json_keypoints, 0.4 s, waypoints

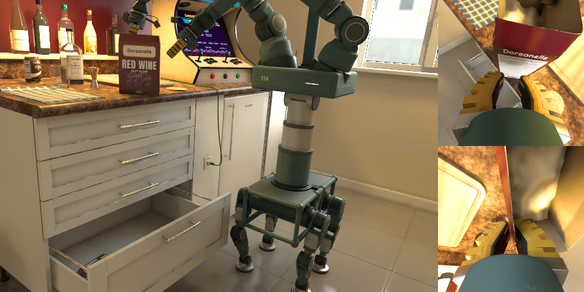R 529 -580 929, 25 -12 -96, 68 73 8, 3. L 456 -418 895, 47 -49 -73, -72 -70 0, 26. Camera 1549 597 936, -79 -54 -28, -58 81 6
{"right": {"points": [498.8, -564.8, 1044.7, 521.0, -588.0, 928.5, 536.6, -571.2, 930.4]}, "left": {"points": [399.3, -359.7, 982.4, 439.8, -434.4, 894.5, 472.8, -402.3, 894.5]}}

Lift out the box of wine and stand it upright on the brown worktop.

{"right": {"points": [497.5, -565.8, 1046.2, 520.9, -588.0, 930.1, 534.5, -573.5, 931.8]}, "left": {"points": [401.5, -362.6, 976.0, 442.8, -436.5, 888.2, 474.4, -405.8, 888.2]}}
